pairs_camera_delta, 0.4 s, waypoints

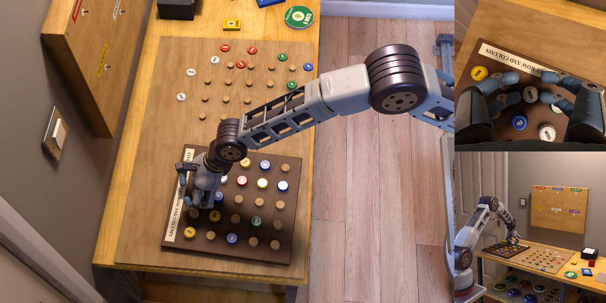R -96 108 1450, -43 53 73, -23 -85 48, 31, tips 18 -23 131, 18 23 130, -18 22 130, -18 -23 130. Base. Camera 1370, -6 -48 -88

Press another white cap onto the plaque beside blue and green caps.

position x=-1 y=-1 z=-2 grip=-13 thumb thumb_x=+0 thumb_y=+6 thumb_z=+0 index index_x=+0 index_y=-8 index_z=+0 middle middle_x=+0 middle_y=-6 middle_z=+0 ring ring_x=+0 ring_y=+6 ring_z=+0 | base forward=+0 left=+0 turn_left=+0.0
